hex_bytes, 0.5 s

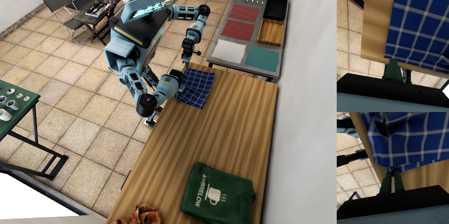R 5 1004 727, 0 100 0, 90 0 -43, 10. L 99 1001 1015, 1 100 0, -34 0 -94, 0. Base. Camera 1852, -5 86 51, 100 5 0

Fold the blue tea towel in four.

800800800800800800F367E8828819800800800AB2800800800
